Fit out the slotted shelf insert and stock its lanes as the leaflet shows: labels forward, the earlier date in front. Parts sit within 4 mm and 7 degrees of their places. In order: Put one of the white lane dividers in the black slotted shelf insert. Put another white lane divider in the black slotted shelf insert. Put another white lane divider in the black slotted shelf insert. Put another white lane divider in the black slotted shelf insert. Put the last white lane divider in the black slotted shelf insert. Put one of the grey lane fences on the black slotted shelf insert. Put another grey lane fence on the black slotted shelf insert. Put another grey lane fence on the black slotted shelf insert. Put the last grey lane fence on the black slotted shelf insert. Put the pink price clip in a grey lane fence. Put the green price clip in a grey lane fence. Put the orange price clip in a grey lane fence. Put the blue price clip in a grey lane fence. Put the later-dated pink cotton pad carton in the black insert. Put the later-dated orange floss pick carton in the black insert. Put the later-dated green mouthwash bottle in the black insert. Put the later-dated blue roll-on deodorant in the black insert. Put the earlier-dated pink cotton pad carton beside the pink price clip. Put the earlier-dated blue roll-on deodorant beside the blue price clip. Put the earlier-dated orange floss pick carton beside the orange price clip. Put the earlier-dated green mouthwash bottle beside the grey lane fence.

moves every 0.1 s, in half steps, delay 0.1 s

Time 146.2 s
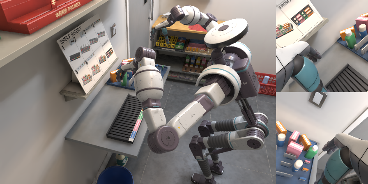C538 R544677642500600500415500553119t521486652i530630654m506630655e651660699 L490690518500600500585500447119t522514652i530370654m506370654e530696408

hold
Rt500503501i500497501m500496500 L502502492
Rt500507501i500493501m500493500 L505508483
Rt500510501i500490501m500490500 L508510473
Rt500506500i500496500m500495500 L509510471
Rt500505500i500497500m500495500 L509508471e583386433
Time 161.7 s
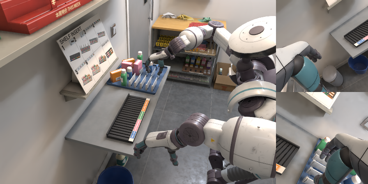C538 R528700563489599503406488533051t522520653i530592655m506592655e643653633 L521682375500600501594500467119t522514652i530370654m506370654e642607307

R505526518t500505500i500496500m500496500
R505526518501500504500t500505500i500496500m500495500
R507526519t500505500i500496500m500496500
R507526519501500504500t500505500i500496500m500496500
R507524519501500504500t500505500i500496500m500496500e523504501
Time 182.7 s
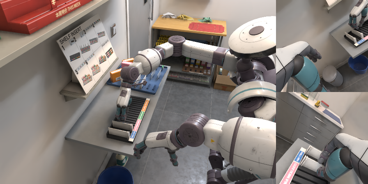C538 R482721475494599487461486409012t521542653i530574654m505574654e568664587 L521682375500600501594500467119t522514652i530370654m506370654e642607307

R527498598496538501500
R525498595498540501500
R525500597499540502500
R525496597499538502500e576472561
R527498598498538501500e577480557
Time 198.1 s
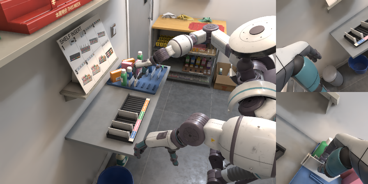C538 R500722578475597504405475516000t521550653i529568654m506567655e637659632 L521681375500600500594500467119t522514652i530370654m506370654e642607307

R494482431499458496500
R492476431499458496500
R492480431499458496500
R490482430499458496500e467472490
R489486432499458496500e460468486
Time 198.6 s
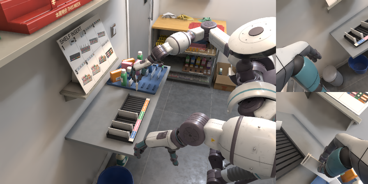C538 R498717561479598497404479482000t521550653i529568654m506567655e631653630 L521681375500600500594500467119t522514652i530370654m506370654e642608308

R489488432499458496500
R491492433499460496500
R493496433502460494500
R491496433501458496500
R491498434501458496500
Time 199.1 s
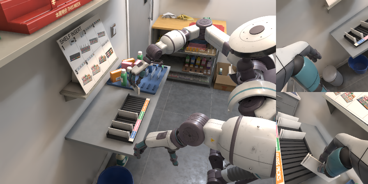C538 R497714543485599492416483449000t521550653i529568654m506567655e621648626 L521682375500600500594500467119t522514652i530370654m506370654e642606307

R491504434501458496500e442512476
R491506434501458496500e439514473
R488506436503460497500t502524490m500491495
R488506436503460497500
R488508436503460497500
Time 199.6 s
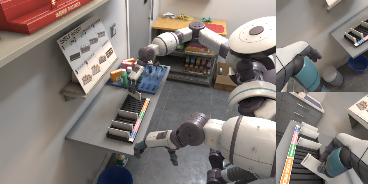C538 R495715527490599490439486422000t521550653i529568654m505567655e607651620 L521681375500600500594500467119t522514652i530370654m506370654e642607307

R488510438503458497500
R486508437503460497500e432522456
R487514446503466497500e436518456
R491524460501476496500e457518468
R496528478501486498500
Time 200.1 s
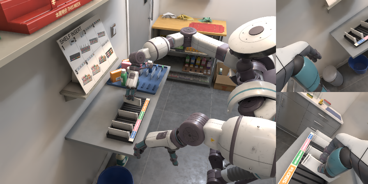C538 R492718512496600491467490406000t521550653i529568654m505567655e591657610 L521681375500600500594500467119t522514652i530370654m506370654e642607307

R500518494
hold
R502500501500500500500
R501500498
R501500498500498500500
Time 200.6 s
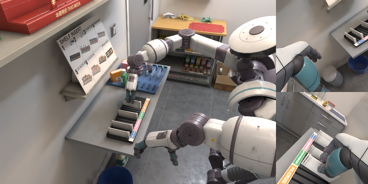C538 R492721510497600491471490405000t521550653i529568654m505567655e588660608 L521681375500600500594500467119t522514652i530370654m506370654e642607307

R499502502500492500500
R501506502500486500500t501524491
R501510502500488500500
R500512500
R500514500
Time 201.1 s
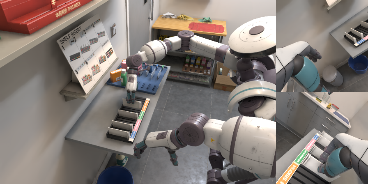C538 R492723510498600491478490403000t521550653i529568654m505567655e586662607 L521682375500600500594500467119t522514652i530370654m506370654e642607307

R500512500
R500512500
R500512500
R500514500
R500512500
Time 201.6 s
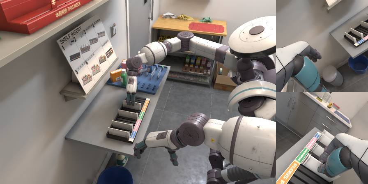C538 R492726510498600491478491403000t521550653i529568654m505567655e586664606 L521682375500600500594500467119t522514652i530370654m506370654e642607307

R500512500
R500512500e500502500
R500512500e500502500
R500510500e500502500
R500508500e500502500
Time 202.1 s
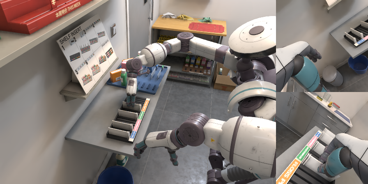C538 R492729510498600491478490403000t521550653i529568654m505567655e586665606 L521682375500600500594500467119t522514652i530370654m506370654e642607307

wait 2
R500500500t500513495i500492497m501495498
R500498500t500501500i500499500m500499500
Rt500499500i500501500m500501500
hold
Rt500500499i500501499m500501499
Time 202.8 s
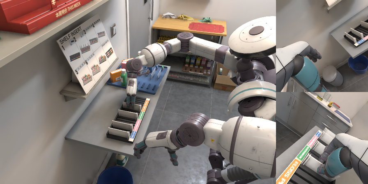C538 R492729510498600491478491403001t521548654i529570655m505568655e586665606 L521682375500600500594500467119t522514652i530370654m506370654e642607307

Ri500501500m500501500
Rt500496500i500504500m500505500
Rt500492500i500507500m500506500
Rt500494500i500505500
Ri500502500m501502500
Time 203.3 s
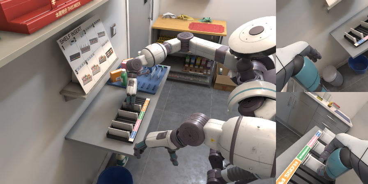C538 R492729510498600491478491403012t521542653i529575654m505574655e586665606 L521682375500600500594500467119t522514652i530370654m506370654e642607307

R500488500i500499500
R500466500t500501500i500498500
R504452507500506500500
R508456523500516500500e528468523
R513470541499526502500e546468535
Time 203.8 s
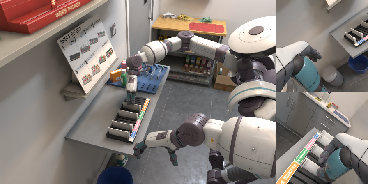C538 R492723511497600491476491403012t521542653i529574654m506575655e587663607 L521682375500600501594500467119t522514652i530370654m506370654e642607307

R517484555498534501500e562472544
R516494563498538501500e570478546
R515498567498540501500e565480541
R512494564498540501500e568476539
R514496565498540501500e565476534
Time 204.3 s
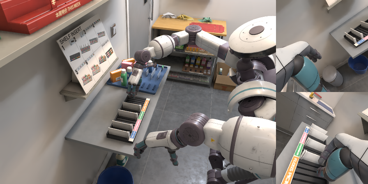C538 R495719526493599491448489416012t521542653i529574654m506575655e601656617 L521682375500600501594500467119t522514652i530370654m506370654e642607307

R514496565499540502500e562470529
R514494565499540504500
R516498565499540502500
R516498565498540501500
R516496565498542501500
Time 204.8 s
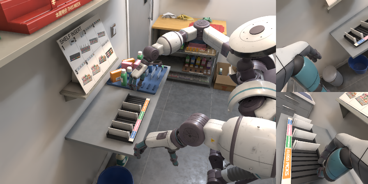C538 R499718542489599492422487439012t521542653i529574654m506575655e616650625 L521682375500600501594500467119t522514652i530370654m506370654e642607307

R518496566499542502500e555488519
R515496567499540502500e551490518
R511496566499540502500
R507496567499540502500
R500498569501540502500
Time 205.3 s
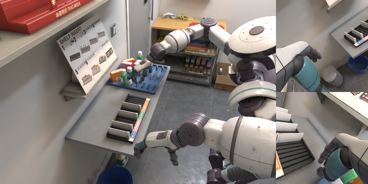C538 R502717559485599494406484470012t521542653i529574654m506575655e630648629 L521681375500600501594500467119t522514652i530370654m506370654e642607307

R493498571501540502500
R486500573501542502500e515506505
R480500573501542502500e504504501
R471500575501540502500e490502497
R467500576501540502500 Le500502500
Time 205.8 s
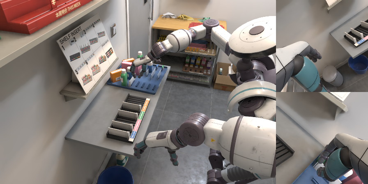C538 R499717577482598499402482505012t521542653i529574654m506575655e635650631 L521681375500600500594500467119t522514652i530370654m506370654e642607307

R465500575501540502500
R471512562501536502500
R477518543503524503500e480506496
R489526524502514501500e483504495 Le498500499
R495518511
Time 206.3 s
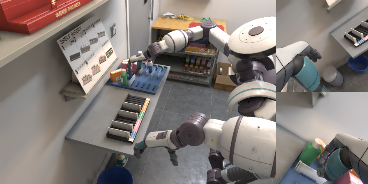C538 R491720593481598505407480532012t521542653i529574654m506575655e631652630 L521682375500600500594500467119t522514652i530370654m506370654e642607307

R497500503502502501500
hold
R501500498
R501504498
R501518498
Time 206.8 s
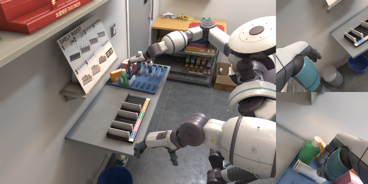C538 R491721594481598506408480533012t521542653i529574654m506575655e630653630 L521682375500600500594500467119t522514652i530370654m506370654e642607307

R500534500
R498542499
R498540499t500502500i500499500m500498500
R500530500t500505500i500496500m500495500
R502518501t500505500i500496500m500495500
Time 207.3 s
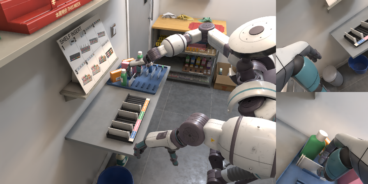C538 R491729593481598506408480533010t521543653i529574654m506574655e629656630 L521682375500600500594500467119t522514652i530370654m506370654e642607307

R502510501t500505500i500495500m500494500
R500504500t500505500i500495500m500494500
Rt500501500i500495500m500499500
Rt501504498i500498499m500498498
Rt502514495i500494497m500495497
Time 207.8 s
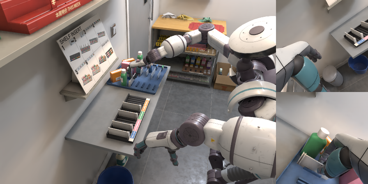C538 R491731593481598506408480533001t521547654i529568655m506568655e629658630 L521681375500600500594500467119t522514652i530370654m506370654e642607307

Rt503522492i500489495m500492497
Rt503524491i500486494m501492496
R500486500m501492496e500486500
R501462498t502522491m501491496
R512452487500490500500
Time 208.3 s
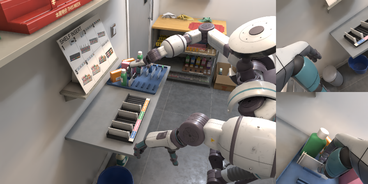C538 R491729593481598506408480533000t522549653i531567654m506567655e629657630 L521682375500600500594500467119t522514652i530370654m506370654e642607307

R532462464501476498500
R549480448499466496500
R554486439499460496500e541486508
R555490435499458496500e541486508
R556490433499458498500e539484508
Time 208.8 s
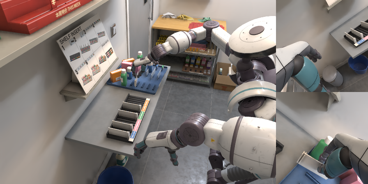C538 R501722583482598502402482510000t522550653i531567654m506567655e637653631 L521681375500600501594500467119t522514652i530370654m506370654e642607307

R556492433499458496500
R555488435499458496500
R549488435497458495500
R542492437497458495500
R530494442499458496500
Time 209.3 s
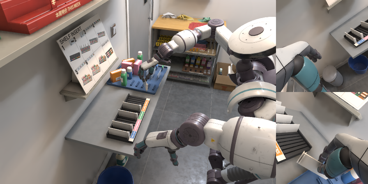C538 R514719566485599497404484475000t522550653i531567654m506567655e645650633 L521681375500600500594500467119t522514652i530370654m506370654e642608307

R518494447499458496500e486488498
R506494452499458496500e471486493 Le496490499
R494494457499458496500
R483502459502458494500
R469498465501460496500
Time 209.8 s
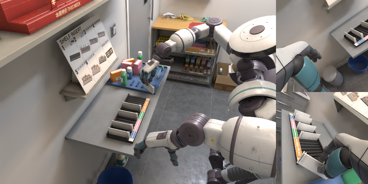C538 R517718554489599493419487443000t522550653i531567654m506567655e640648632 L521682375500600500594500467119t522514652i530370654m506370654e642606307

R460498467501460496500
R455500470501458496500
R450500470501458496500e416512475
R450500472502460499500
R450498472502460499500
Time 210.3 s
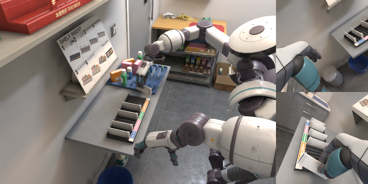C538 R507718546495600492444491418000t522550653i531567654m506567655e622651627 L521682375500600500594500467119t522514652i530370654m506370654e642607307

R450500472503460497500
R455508476501464496500
R468522482502474499500e440514469
R482526490502486501500
hold
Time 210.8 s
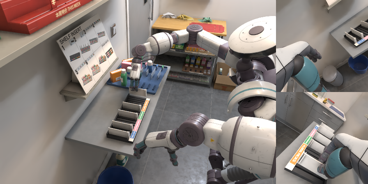C538 R497720540498600493470493405000t522550653i531567654m506567655e603655618 L521682375500600500594500467119t522514652i530370654m506370654e642607307

R500504500
hold
hold
hold
R502502501497498503500
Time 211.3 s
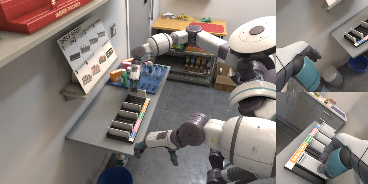C538 R497722540498600494471493405000t522550653i531567654m506567655e602656618 L521682375500600500594500467119t522514652i530370654m506370654e642607307

R503506503494498505500
R503510503
R502512501498500501500
R498512499
R498512499
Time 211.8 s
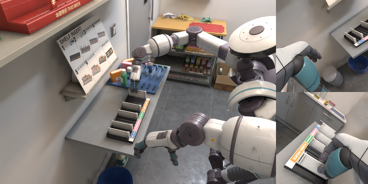C538 R497723540496599491472490404000t522550653i531567654m506567655e603658618 L521681375500600500594500467119t522514652i530370654m506370654e642607307

R500512500
R502514501
R502514501
R500512500
R500512500
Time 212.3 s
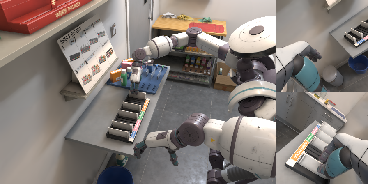C538 R497727540496599491472490405000t522550653i531567654m506567655e603660618 L521681375500600500594500467119t522514652i530370654m506370654e642607307

R500512500
R500512500
R500510500e498498499
R500508500
hold
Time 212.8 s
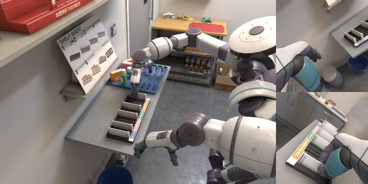C538 R497730540496599491472490404000t522550653i531567654m506567655e603662618 L521682375500600500594500467119t522514652i530370654m506370654e642607307

hold
R500500500t501512496i499492497m500495497
R500498500t500501500i500499500m500499500
Rt500499500i500501500m500501500
hold
Ri500501500m500501500
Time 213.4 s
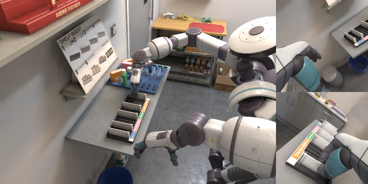C538 R497729540496599491472490404000t522548653i531568655m506568655e603661618 L521682375500600500594500467119t522514652i530370654m506370654e642607307

Rt500500499i500501500m500501500
Rt500496500i500505500m500505500
Rt500494500i500506500m500506500
Rm500504499
Rt500498500i499501500
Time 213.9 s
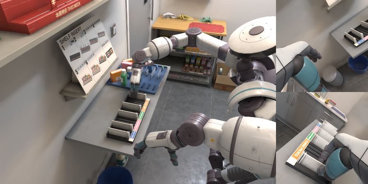C538 R497729540496599491472490404009t522544653i531573654m506573655e603661618 L521682375500600500594500467119t522514652i530370654m506370654e642607307

R500488500
R500468500
R502454507500504500500
R508458521500512500500e529476515
R514470542500524500500e544472522
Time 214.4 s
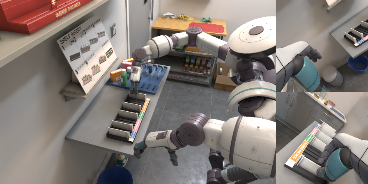C538 R497724540496599491471490405012t522542653i530574654m506574654e604659619 L521682375500600500594500467119t522514652i530370654m506370654e642607307

R518484558498532499500e560478529
R520496567498538499500
R519504568498540499500
R515496567499540502500
R517498568499538502500e563482521
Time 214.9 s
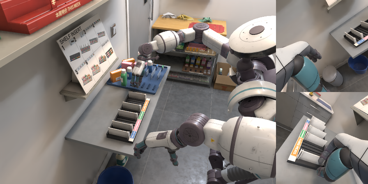C538 R501720554494599492446489416012t522542653i530574654m506574654e618655626 L521682375500600501594500467119t522514652i530370654m506370654e642607307

R517498568499538502500
R517498568498540499500
R519500568498540499500
R518498570499540502500
R519498568501538502500e557486513
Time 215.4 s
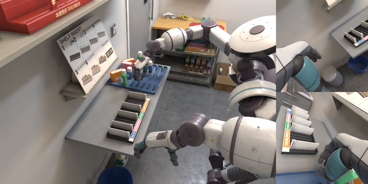C538 R505720571491599493421488439012t522542653i530574654m506574654e633651631 L521682375500600501594500467119t522514652i530370654m506370654e642607307

R520498567500538500500e554484508
R521498567500538500500e552488507
R521498569499540502500
R521500567501540502500
R522500565502540501500
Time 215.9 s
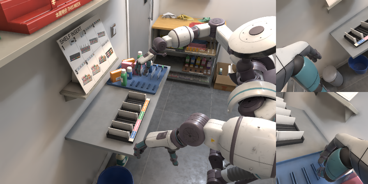C538 R509719589488599495406487469012t522542653i530574654m506574654e647649633 L521681375500600501594500467119t522514652i530370654m506370654e642607307

R522498565502538501500
R522498565500538500500
R522498565500540500500e535504502
R524498566502540501500e531504501
R523498563501540502500e529504500
